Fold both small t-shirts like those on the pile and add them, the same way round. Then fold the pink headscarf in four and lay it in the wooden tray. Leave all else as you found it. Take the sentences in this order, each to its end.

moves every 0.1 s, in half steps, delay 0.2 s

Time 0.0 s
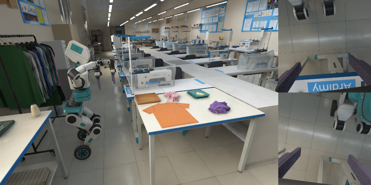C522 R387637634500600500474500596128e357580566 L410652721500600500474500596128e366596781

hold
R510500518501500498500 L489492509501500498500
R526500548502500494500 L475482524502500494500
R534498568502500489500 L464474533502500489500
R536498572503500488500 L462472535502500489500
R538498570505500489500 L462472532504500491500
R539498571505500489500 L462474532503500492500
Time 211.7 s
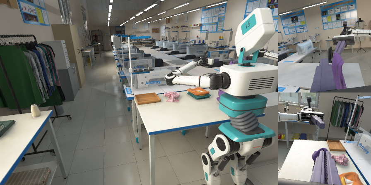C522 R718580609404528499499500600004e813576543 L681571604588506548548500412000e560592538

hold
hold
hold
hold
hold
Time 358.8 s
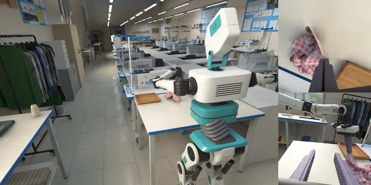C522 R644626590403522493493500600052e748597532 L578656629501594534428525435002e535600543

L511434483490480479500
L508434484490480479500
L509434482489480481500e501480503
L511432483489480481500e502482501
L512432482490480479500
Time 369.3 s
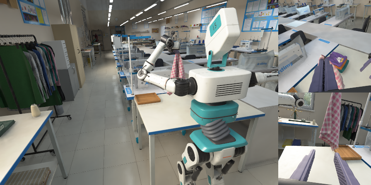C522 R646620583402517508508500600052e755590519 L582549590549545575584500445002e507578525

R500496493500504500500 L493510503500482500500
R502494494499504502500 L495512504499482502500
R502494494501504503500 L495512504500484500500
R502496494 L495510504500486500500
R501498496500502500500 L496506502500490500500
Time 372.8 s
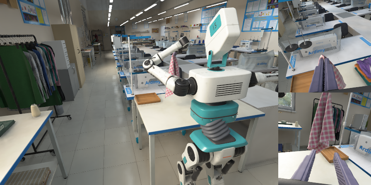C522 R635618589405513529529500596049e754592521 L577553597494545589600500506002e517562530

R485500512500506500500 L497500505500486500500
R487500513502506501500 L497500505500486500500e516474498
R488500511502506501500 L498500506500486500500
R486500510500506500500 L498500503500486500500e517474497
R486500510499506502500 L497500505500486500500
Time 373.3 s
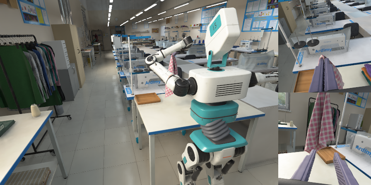C522 R631618592407513534535500594049e752594524 L577553598482546587598500521002e522555530

R486500510499506502500 L497498505500486500500e518476498
R486500510500506500500 L497500505500486500500
R488498511500506500497 L498500503500486500500e520478499
R486500510500506500500 L498500503500486500500
R489500509500506500500 L498500503500486500500e521480497
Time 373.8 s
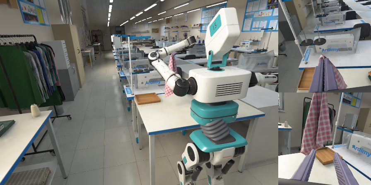C522 R627618595409512540540500592049e750597527 L576553600470546584594500534002e527549530

R493500507 L498500503502492501500
hold
L498500499500500500500
hold
hold
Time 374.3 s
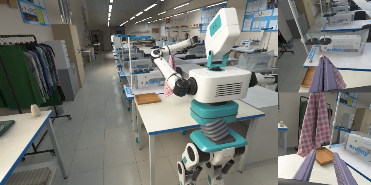C522 R625618597410512543543500590046e749599530 L575553600462545581591500542002e531545530

hold
hold
hold
hold
hold
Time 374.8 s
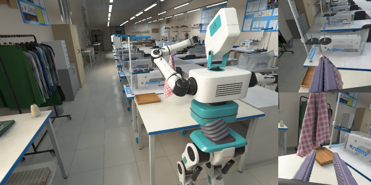C522 R625618597411512543543500590046e749599530 L575553600462545581591500542002e531545530

hold
hold
hold
hold
hold
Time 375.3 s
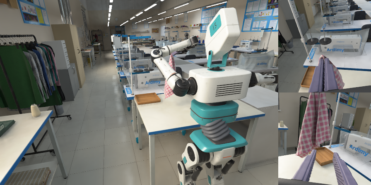C522 R625618597411512543543500590046e749599530 L575553600462545581591500542002e531545530

hold
hold
hold
hold
hold
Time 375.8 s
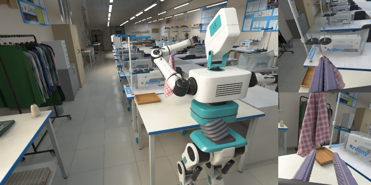C522 R625618597411512543543500590046e749599530 L575553600462545581591500542002e531545530

hold
hold
hold
hold
hold
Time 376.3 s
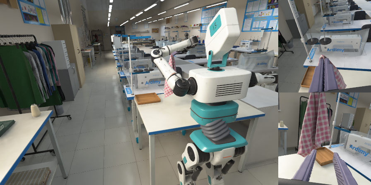C522 R625618597411512543543500590046e749599530 L575553600462545581591500542002e531545530

R498500499500498500500 L502500501500508500500e487492487
R497500498501494498500 L501500503500516500500e472488474
R497498498501492498500 L498498503500518500500e465490470
R498498499499494497500 L501500503500520500500e465492470
R499500497499494497500 L501500503498520499500
R499500497499492497500 L499500502498520499500
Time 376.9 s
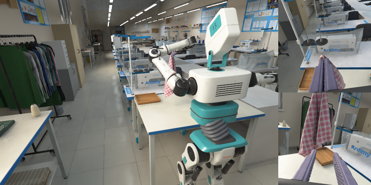C522 R624618596409513540540500592046e749597531 L575553601470545584594500534002e526543525

R498500499498492499500e499478509 L501502503500520500500
R497498498498494499500e496482509 L501500503500520500500
R497498498499494497500 L502498501500520500500
R499500497499492497503 L502500501500520500500
R499500497499492497500 L501500503500518500500
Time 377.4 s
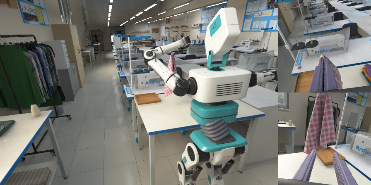C522 R624617596407515534534500594046e748592533 L575553602486546588599500515002e516546521

R499500497499494497500 L501500503500518500500
R498500499499494497500 L502500501500520500500
R497498498499492497500 L500500500501520498500
R497498498501492498500 L500500500501520498500
R499500497501494498500 L500500500500520500500
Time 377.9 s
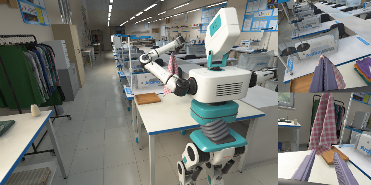C522 R624617595405517527528499596049e747590535 L576553602503546589600501497002e509552517

R499500497499494497500 L502500501500520500500
R499498497499492497500 L502500501500520500500
R498498499499492497500 L499500502500520500500
R498500499498494499500 L500498500500518500500
R497498498498494499500 L500500500500518500500
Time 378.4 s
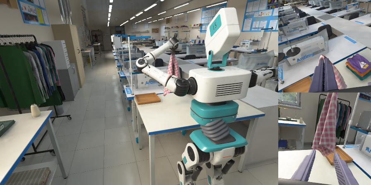C522 R623617594404519521521499598049e746588536 L576553602519545587598500478002e503558514

R499498497499494497500 L501500498500520500500
R499498497501492498500 L500500500498520499500
R498498499501492498500 L500500500500520500500
R498500499499494497500 L500500500500520500500
R498500496499494497500 L499500497500518500500
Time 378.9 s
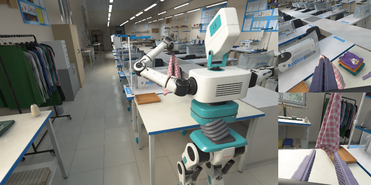C522 R623617594403521514514499599049e745587538 L576553602535546582592500460002e500563512

R499500497499494497500 L499500497500518500500
R499498497498492499500 L501500498500520500500
R498498499498492499500 L500500500500520500500
R498498499499494497503 L498500499500520500500
R498498496499494497500 L499500497500520500500
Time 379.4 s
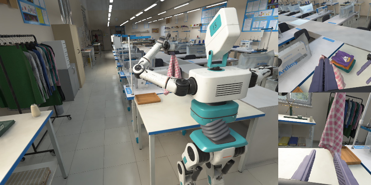C522 R622616593403523509509499600049e744586540 L576553602548546575584500446002e498567511

R499500497501492498500 L499500497500518500500
R498500499501492498500 L501502498500518500500e501506503
R498498499499494497500 L501500498500520500500
R499498497499494497500 L499498497500520500500
R499498497499494497500 L499500497500518500500
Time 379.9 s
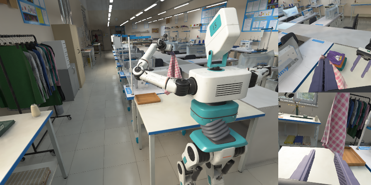C522 R622616593403525501501499600052e742585543 L576553601562546564571500430002e498570512

R500500500500496500500 L498500499500510500500
R500500500500498500500 L500500500
hold
hold
hold
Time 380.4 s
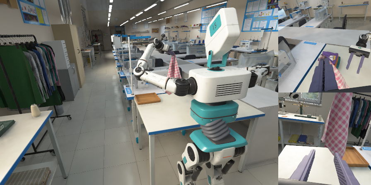C522 R622616592404526497496500600052e741584544 L575553601569546555562500422002e499571514

hold
hold
hold
R469508492500500500496
R441516485500500500493
R432518484e469500532
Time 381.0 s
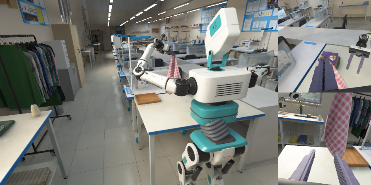C522 R622616592404527497496500600052e741584544 L576553601569546556562500422002e499571514

R438516485500500500497e469500532
R446512488e472502527
R452508490e471502526
R453506491
R454506494
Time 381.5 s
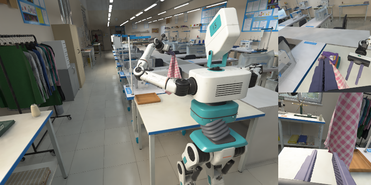C522 R605620588404527496496500600042e733585553 L576553601569546556562500422002e499571514

R459504497
R461504501500500500497
R465502503
R471502505500502500497
R484500502
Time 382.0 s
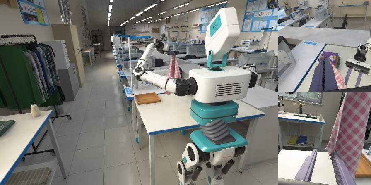C522 R593621587404527496496500600042e725586559 L576553601569546556562500422002e499571514

R496500499
hold
hold
hold
hold
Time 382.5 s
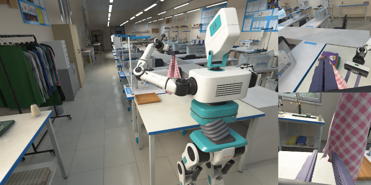C522 R589622587404527497497500600039e721586561 L576553601569546556562500422002e499571514

hold
hold
hold
hold
hold
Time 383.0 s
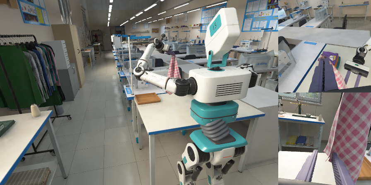C522 R589622587404527497497500600039e722586561 L576553601569546556562500422002e499571514

hold
hold
hold
hold
hold
